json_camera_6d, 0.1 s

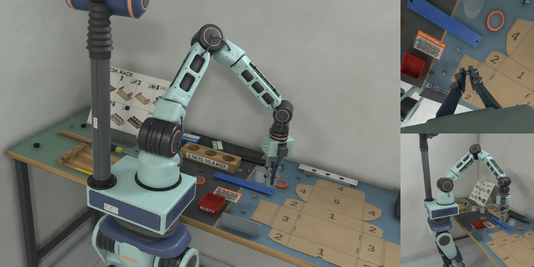R 262 174 1583, -8 89 46, 94 -9 34, 11. Base. Camera 962, 9 -89 -45
{"arm": {"position": [0.262, 0.174, 1.583], "rotation": [-0.338, -0.455, 0.824, 0.938, -0.090, 0.335], "gripper": 0.011}, "base": [0.000, 0.000, 0.000]}

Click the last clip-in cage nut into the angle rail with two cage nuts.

{"arm": {"position": [0.250, 0.186, 1.557], "rotation": [-0.208, -0.454, 0.866, 0.974, -0.020, 0.224], "gripper": 0.006}, "base": [0.000, 0.000, 0.000]}
